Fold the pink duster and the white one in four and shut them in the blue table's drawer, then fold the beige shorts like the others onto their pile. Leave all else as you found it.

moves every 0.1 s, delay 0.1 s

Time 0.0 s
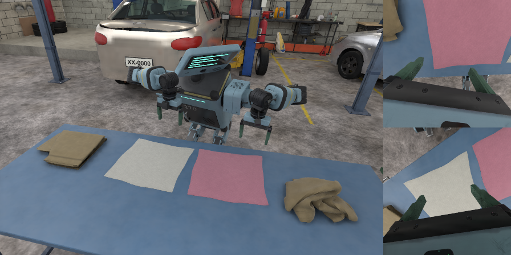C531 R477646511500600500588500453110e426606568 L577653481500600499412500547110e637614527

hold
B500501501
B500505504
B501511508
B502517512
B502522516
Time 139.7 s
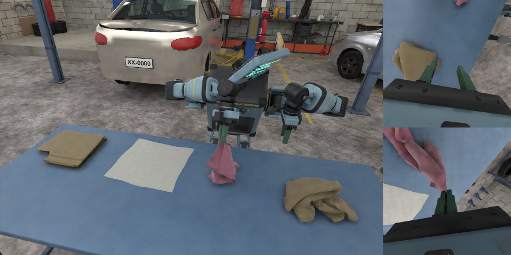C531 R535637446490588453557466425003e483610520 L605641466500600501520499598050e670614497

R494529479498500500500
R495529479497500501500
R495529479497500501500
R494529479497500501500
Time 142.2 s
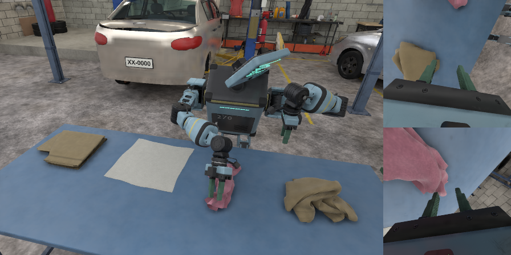C531 R528679416488579440558457431040e490634512 L605641466500600501520499598050e670614497

R494487510504501498500
R491482516506502497504
R489478522508503496500
R486475527510504495500
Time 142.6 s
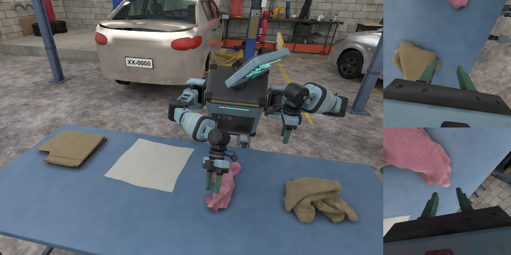C531 R525673421489583446555460427044e486631513 L605641466500600501520499598050e670614497

R485478531511505495500
R486482533511505495500
R487487534511507495500
R487489536511509494500
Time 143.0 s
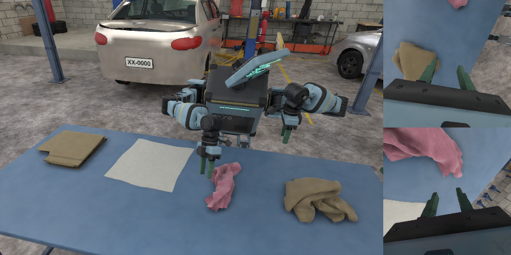C531 R518664434491591460547469418044e478626517 L605641466500600501520499598050e670614497

R487492537511509495500
R487492538512509495500
R489493539512509495500
R489494540511510495500
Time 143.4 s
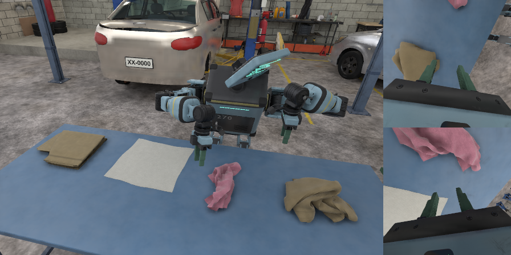C531 R511660452494598479532482407044e467623523 L605641466500600501520499598050e670614497

R490495540511510495500
R491496539511509495500
R493498535510507496500e484498514
R494499529508506497500
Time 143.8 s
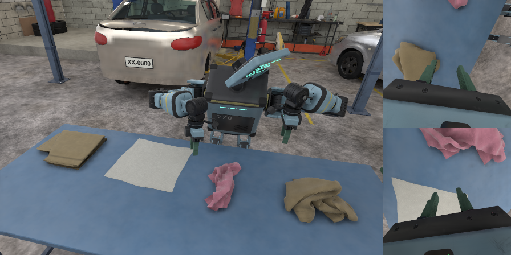C531 R506658468498600494519495402044e459622529 L605641466500600501520499598050e670614497

R496499519505505498500
R498500512503503498500
R499500506502501499500
hold
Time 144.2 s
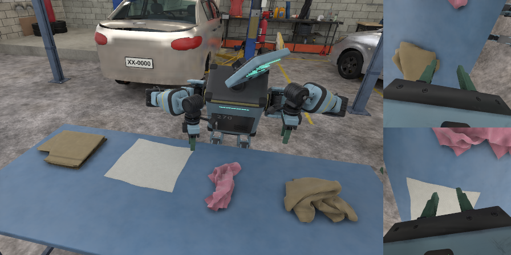C531 R505658474500600499515499401044e456622531 L605641466500600501520499598050e670614497

hold
R501501499500502500500
R501502499500504500497
R503503498500506500500
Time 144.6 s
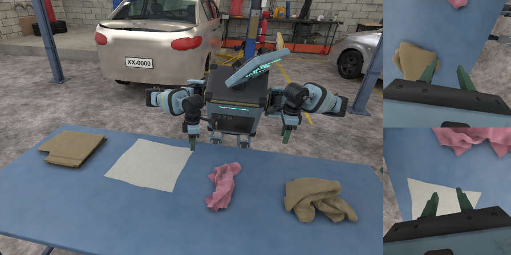C531 R505658474500600500512500401042e456622531 L605641466500600501520499598050e670614497

R504503497500510500496
R505505496500514500500
R506506496500516500495
R506507496500517500500
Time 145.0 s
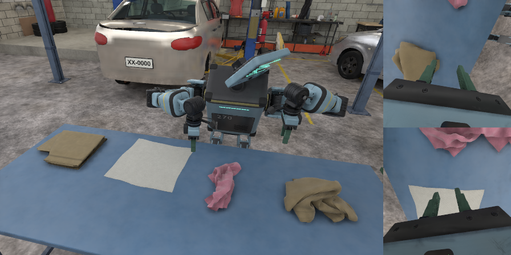C531 R507660473500600500493500400033e458623530 L605641466500600501520499598050e670614497

R506507495500518500496
R507507495500519500500
R507507495500519500495
R506508495500518500500
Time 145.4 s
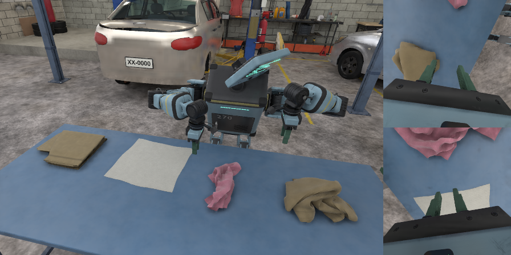C531 R510663471500600500469500405024e459623528 L605641466500600501520499598050e670614497

R506508496500518500496e505499496
R507508496500518500500e505497497
R507508495500518500495e505500496
R506508495500518500500
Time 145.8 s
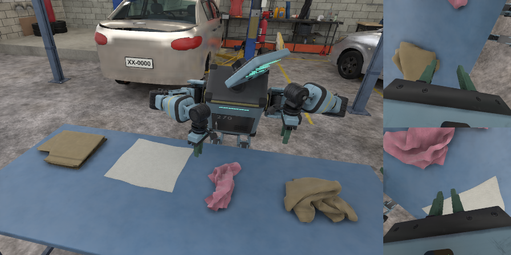C531 R513666469500600500444500417015e462623527 L605641466500600501520499598050e669615497

R506509496500518500496
R506509496500518500500
R507508495500518500497
R507509495500519500500
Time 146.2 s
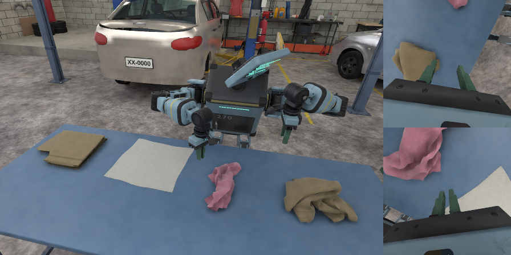C531 R516671467500600500421500438005e464625524 L605641466500600501520499598050e670614497

R506509495500519501495
R506509495500518501500
R506509496500518500500
R506509496500518500500
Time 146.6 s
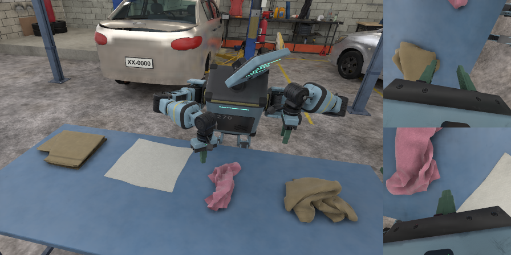C531 R518674465500600500409500459000e467625523 L605641466500600501520499598050e670614497

R506509495500518500500
R507508494500518500500
R507508494499518500500
R507508495499518500500
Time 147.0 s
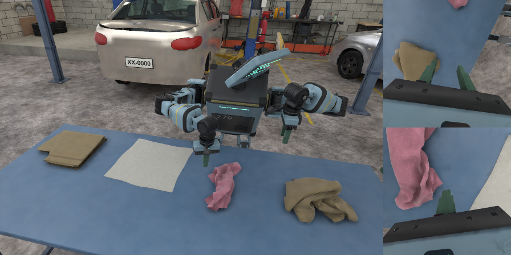C531 R521678463500600500401500486000e469627521 L605641466500600501520499598050e670614497

R506509496500518500500
R506512496500518500500
R505515497500516500500e504502496
R503520499500511500500
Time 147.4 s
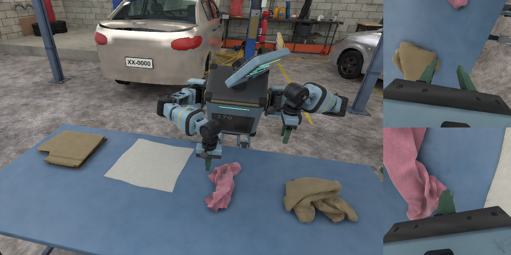C531 R524684461500600500401500516000e472629519 L605641466500600501520499598050e670614497

R501523500500505500500
R500521500
R500514500
R499508501
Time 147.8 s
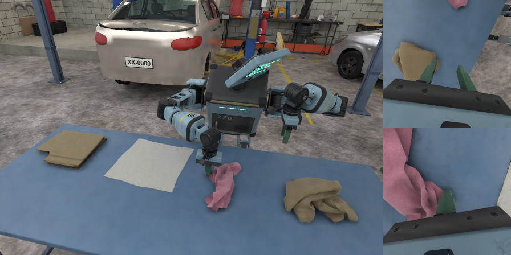C531 R525692461500600500402500520000e472632518 L605641466500600501520499598050e670614497

R497503501
R493503502
R490503503
R487503504
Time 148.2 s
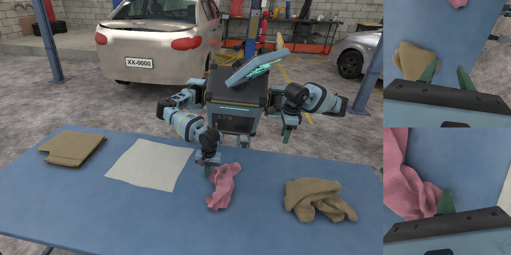C531 R523692462500600500402501520000e470633519 L605641466500600501520499598050e670614497

R485503505
R484503506
R484503505
R485503505
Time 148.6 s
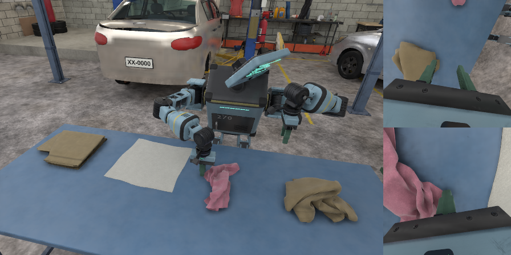C531 R517692463501600500402501520000e466633521 L605641466500600501520499598050e670614497

R485503505
R486503505
R487503504
R491503503
